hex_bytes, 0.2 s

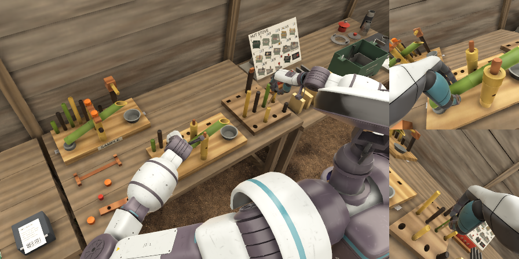R 412 965 1093, -4 94 34, -68 -27 68, 11, tips 21 40 153, 30 72 155, 6 71 154. L -41 1092 819, 25 95 19, 54 2 -84, 33, tips 21 -29 153, 30 -82 155, 5 -82 154. Base. Camera 1985, 1 76 65, 100 -1 0

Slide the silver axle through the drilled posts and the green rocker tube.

A5E79D7996A8735747FFF800800800800800800800800800800800800800800800D9A800800800800800800800800800800800800
